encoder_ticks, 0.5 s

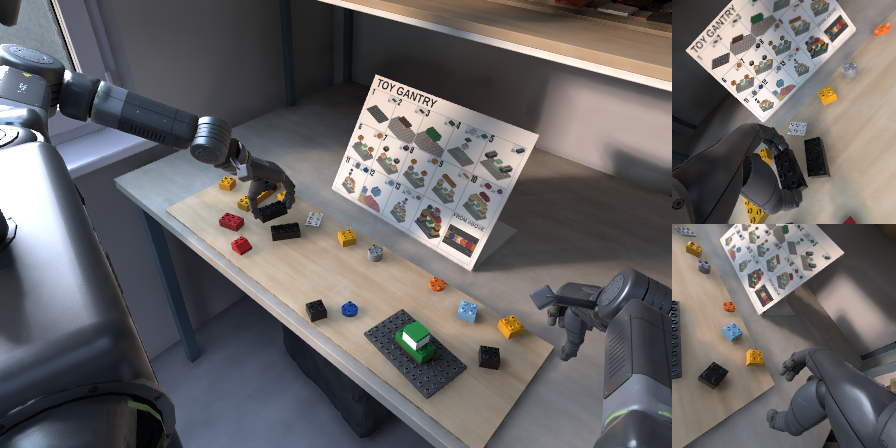R joints 75 29 -84 57 94 -46 -24, 635 -151 89, 0 0 -100, 70 71 1, 51, tips 15 15 124, 23 81 126, 6 79 125, -10 40 66, -21 39 59. L joints 88 83 -116 106 52 -32 45, 425 439 64, 0 0 -100, -100 0 0, 58, tips 15 -10 124, 24 -83 125, 6 -83 125, -10 -40 61, -21 -40 56. Torso joints 351. Base. Camera 73 -343 705, 43 64 -63, 83 -56 0
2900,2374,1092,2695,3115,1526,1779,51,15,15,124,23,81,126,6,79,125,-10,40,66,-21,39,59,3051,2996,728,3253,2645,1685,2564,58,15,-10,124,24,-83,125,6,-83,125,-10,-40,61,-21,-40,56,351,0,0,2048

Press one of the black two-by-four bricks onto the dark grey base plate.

2900,2374,1090,2696,3112,1527,1783,53,15,13,125,23,81,125,6,81,125,-10,40,67,-21,39,60,3039,2849,748,3378,2470,1502,2872,44,16,-36,121,23,-70,124,6,-70,123,-10,-41,58,-21,-41,53,352,0,0,2048
